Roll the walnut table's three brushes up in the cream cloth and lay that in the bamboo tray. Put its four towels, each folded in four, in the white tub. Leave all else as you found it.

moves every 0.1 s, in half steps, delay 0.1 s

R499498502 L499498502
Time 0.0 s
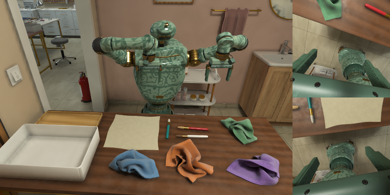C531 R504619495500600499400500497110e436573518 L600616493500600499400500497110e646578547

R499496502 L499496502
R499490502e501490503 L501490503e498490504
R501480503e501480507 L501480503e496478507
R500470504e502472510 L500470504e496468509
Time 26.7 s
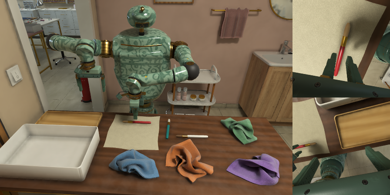C531 R430618467500600500400500506110e375567514 L485659465500600500507500600024e556594476

hold
hold
L526494488500500500504
L553486475500500500508
L565482467
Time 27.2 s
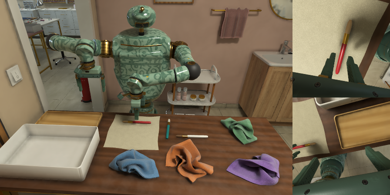C531 R430618467500600500400500506110e375567514 L490658462500600500507500600032e561593476

L564484469500500500504
L562484468
L564484469
L572490467
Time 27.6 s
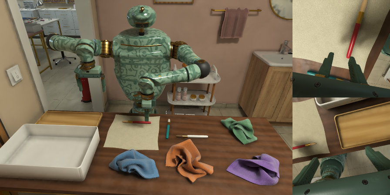C531 R430618467500600500400500506110e375567514 L504654456500600500507500600036e573592478

L582496465
L587500465500498500500
L587500465
L585500464501496498500
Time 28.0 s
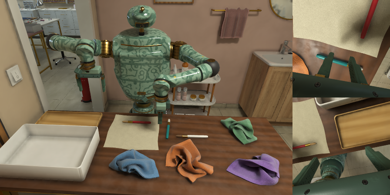C531 R430618467500600500400500506110e375567514 L522654448499600500506500600036e586593483

L585500464
L587500465
L587500465500498500500
L587500465
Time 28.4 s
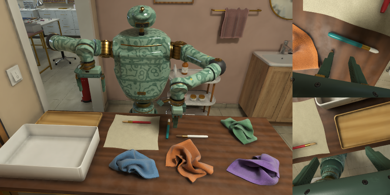C531 R430618467500600500400500506110e375567514 L539654442500600501505499600036e594594487

L581500467498498499500
L561508476
L539518488
L528522494
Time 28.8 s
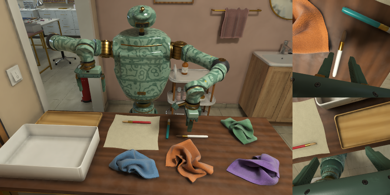C531 R430618467500600500400500506110e375567514 L555656436500600500504500600036e601596492

L525520495
L514512498
L504504500
hold
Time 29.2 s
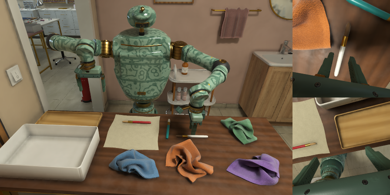C531 R430618467500600500400500506110e375567514 L558659435500600500504500600036e602597493

hold
L499512502500500500497
L499528502500500500494
L498534504
L496534503
